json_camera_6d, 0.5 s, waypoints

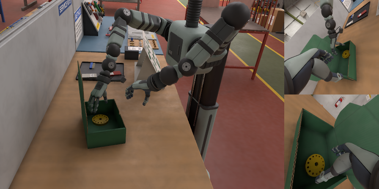R -202 58 1202, -6 87 49, -46 41 -79, 81, tips 13 -13 102, 17 86 105, 3 89 105, -11 86 102. L -18 19 1033, -23 78 58, 82 47 -31, 53, tips 12 -6 105, 17 -72 105, 3 -72 105, -10 -73 102. Base. Camera 747, 7 -87 -49
{"right": {"position": [-0.202, 0.058, 1.202], "rotation": [0.885, 0.275, -0.377, -0.462, 0.410, -0.786], "gripper": 0.081, "thumb": [0.013, -0.013, 0.102], "index": [0.017, 0.086, 0.105], "middle": [0.003, 0.089, 0.105], "ring": [-0.011, 0.086, 0.102]}, "left": {"position": [-0.018, 0.019, 1.033], "rotation": [0.517, -0.403, 0.756, 0.824, 0.475, -0.310], "gripper": 0.053, "thumb": [0.012, -0.006, 0.105], "index": [0.017, -0.072, 0.105], "middle": [0.003, -0.072, 0.105], "ring": [-0.010, -0.073, 0.102]}, "base": [0.000, 0.000, 0.000]}

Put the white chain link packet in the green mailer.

{"right": {"position": [-0.223, -0.023, 1.257], "rotation": [0.935, 0.224, -0.274, -0.348, 0.443, -0.826], "gripper": 0.081, "thumb": [0.013, -0.013, 0.102], "index": [0.017, 0.092, 0.103], "middle": [0.003, 0.092, 0.104], "ring": [-0.011, 0.092, 0.101]}, "left": {"position": [-0.019, 0.019, 1.033], "rotation": [0.516, -0.402, 0.756, 0.824, 0.474, -0.310], "gripper": 0.053, "thumb": [0.013, -0.006, 0.104], "index": [0.018, -0.071, 0.105], "middle": [0.004, -0.072, 0.105], "ring": [-0.010, -0.073, 0.102]}, "base": [0.000, 0.000, 0.000]}
